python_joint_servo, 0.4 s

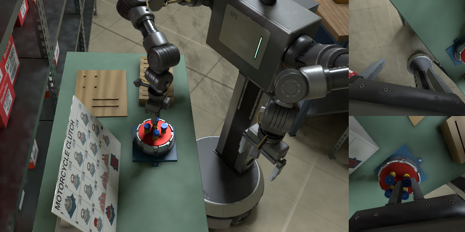R joints 102 3 -109 95 -70 10 60, 493 -28 121, 0 0 -100, -85 -53 0, 23. L joints -31 136 33 116 -64 30 149, 448 390 293, 0 0 -100, 0 -100 0, 110. Torso joints 783. Camera 1080 665 1151, -47 -48 -74, -78 62 9
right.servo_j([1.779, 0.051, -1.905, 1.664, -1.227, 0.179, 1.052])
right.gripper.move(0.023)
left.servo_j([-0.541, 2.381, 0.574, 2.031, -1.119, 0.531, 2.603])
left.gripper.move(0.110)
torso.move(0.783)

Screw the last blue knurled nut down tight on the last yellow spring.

right.servo_j([1.788, 0.048, -1.917, 1.666, -1.218, 0.190, 2.035])
right.gripper.move(0.011)
left.servo_j([-0.540, 2.381, 0.574, 2.033, -1.119, 0.531, 2.605])
